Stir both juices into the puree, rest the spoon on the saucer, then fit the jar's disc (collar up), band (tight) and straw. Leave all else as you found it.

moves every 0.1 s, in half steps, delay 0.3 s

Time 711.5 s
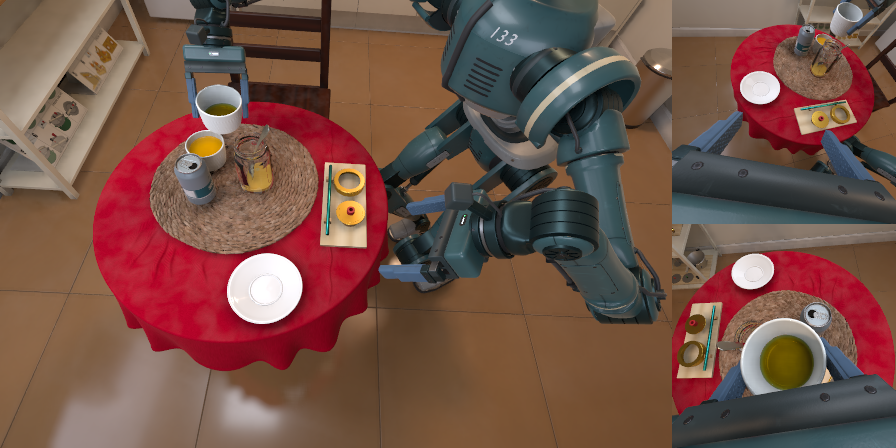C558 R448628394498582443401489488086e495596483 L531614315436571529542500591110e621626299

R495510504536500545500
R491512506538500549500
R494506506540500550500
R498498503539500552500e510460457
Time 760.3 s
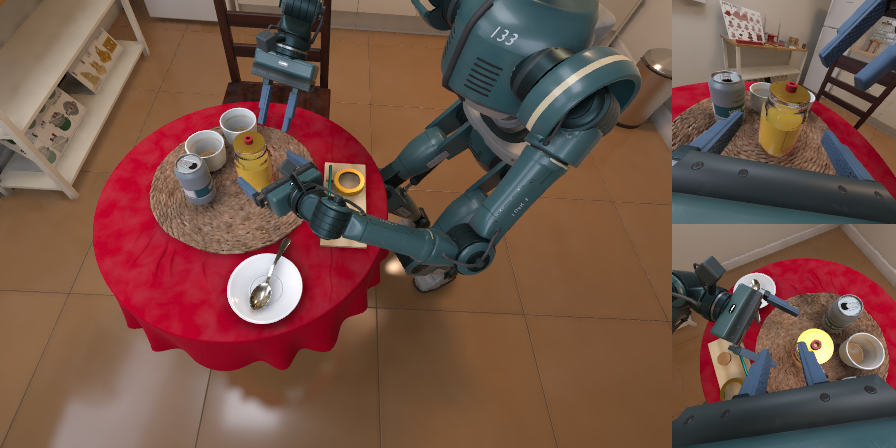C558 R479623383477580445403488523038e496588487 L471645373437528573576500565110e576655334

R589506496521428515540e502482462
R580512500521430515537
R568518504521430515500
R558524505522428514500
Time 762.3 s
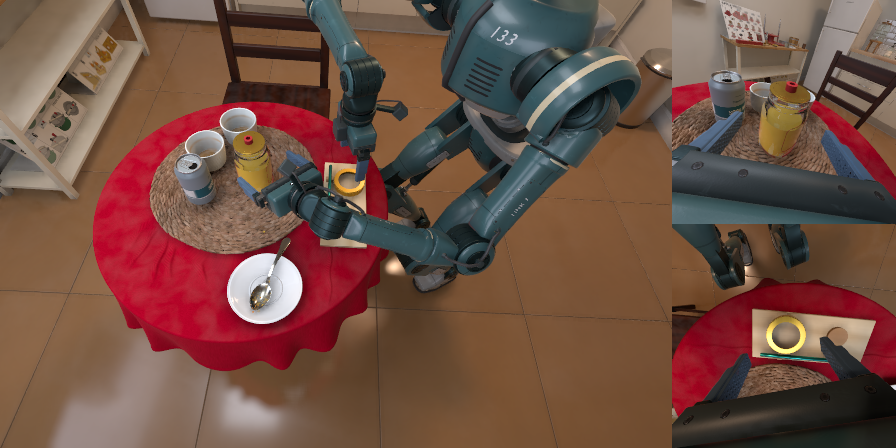C558 R517651386501600500527500404096e497591458 L471645373437528573576500565110e576655334

R499530497 L484518518
R500550496 L471528536501500503500
R502562497499500502500 L459534548
R502558497499500502500 L458528549
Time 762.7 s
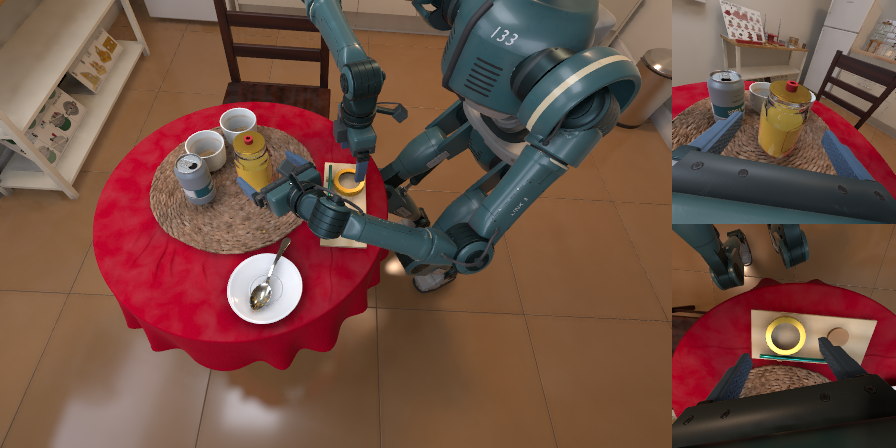C558 R517653386501600500527500404092e497592458 L471646373437528573576500565110e576655334

R501546498 L464518544
R500534500e501512498 L474512531500500500500
R500526500e501508498 L483508520
R500514500e500502500 L491504511
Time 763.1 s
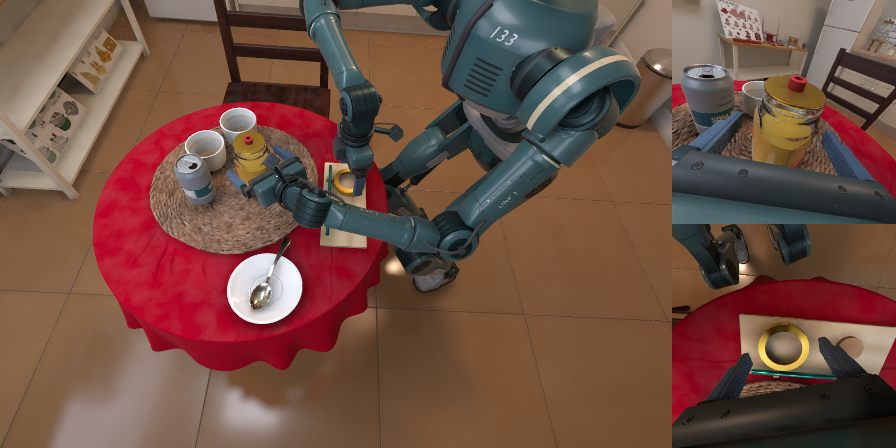C558 R518666385500600500526500404092e498598456 L462653384437527573576500565110e570655341

hold
hold
R501500498500500500471 L500498500500500500460
L500500500500500500460
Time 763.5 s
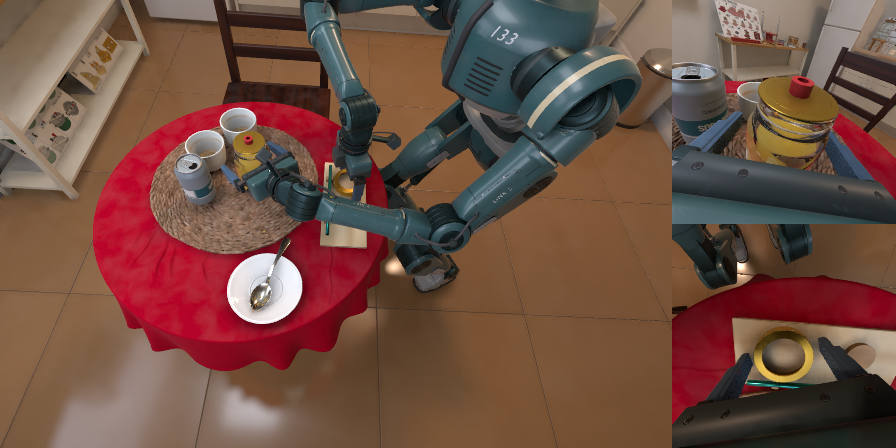C558 R517671385500600500527500404092e498600456 L459655388437527573576500565110e567654345

R500500500 L500500500500500500460
L500500500500500500465
hold
hold
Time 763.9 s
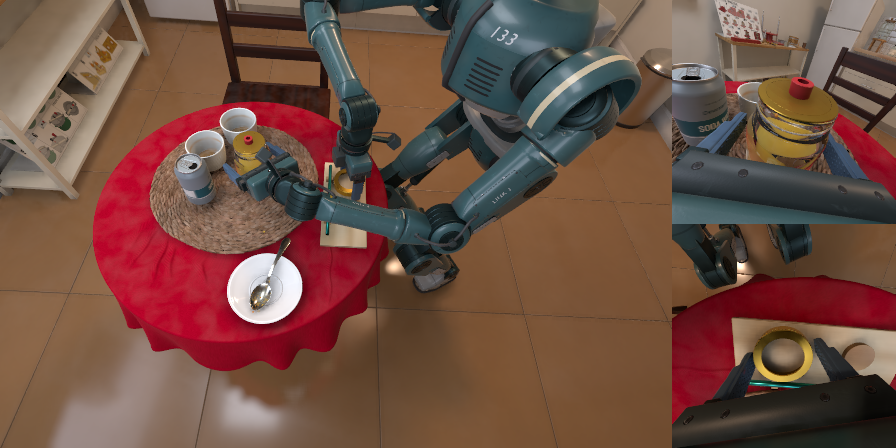C558 R517671385500600500527500404081e498600456 L459654388437527573576500565099e567654345

hold
hold
hold
R500486500
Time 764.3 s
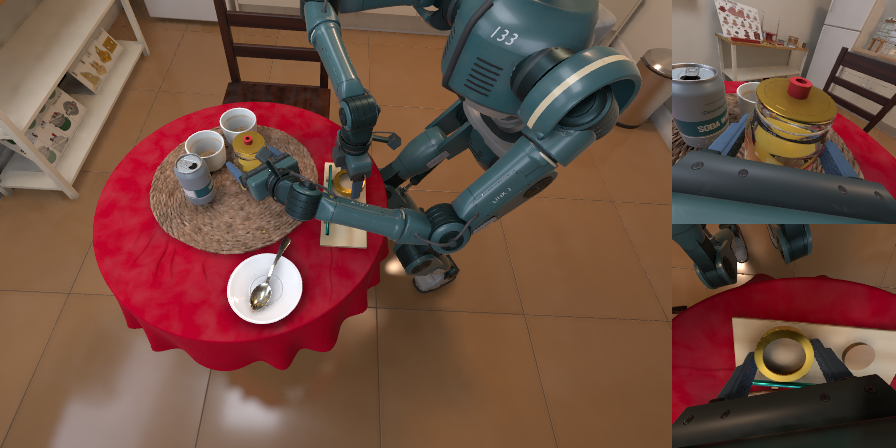C558 R517670385500600500527500404073e498600456 L459654388437527573576500565084e567654345

R498468499
R491444499500498500500
R479426499500496500500
R463412499500490500500
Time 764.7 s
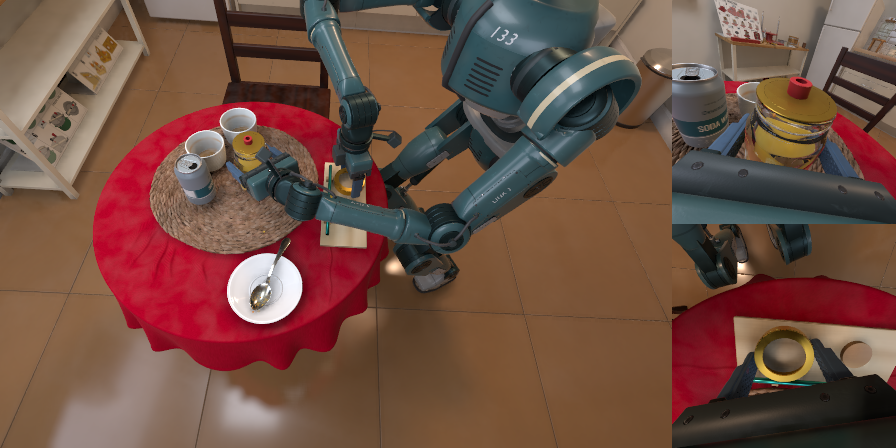C558 R517668385500600500527500404073e498599456 L459654388437527573576500565084e567654345

R445406497500484500500
R432410496500482500500
R420422496502482501500
R409432496502480501500
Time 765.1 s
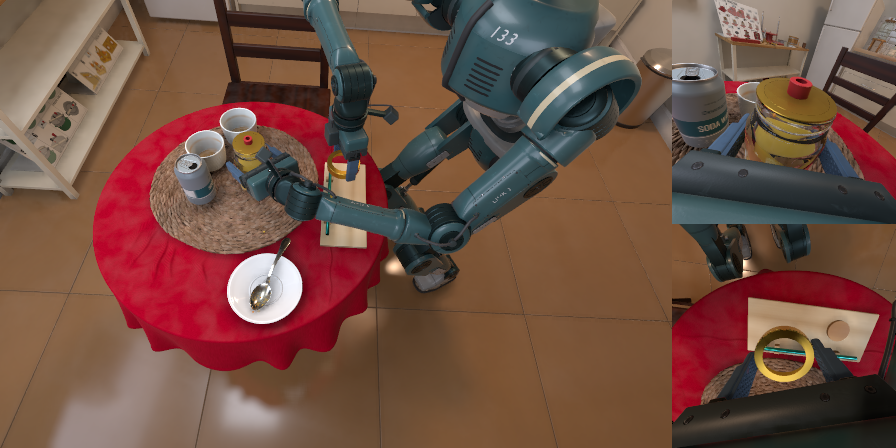C558 R511651385500600499532499405073e497592458 L459654388437527573576500565084e567654345

R401444498500478500500
R393460498500478500500
R391476499500478500500
R393494498499480502500
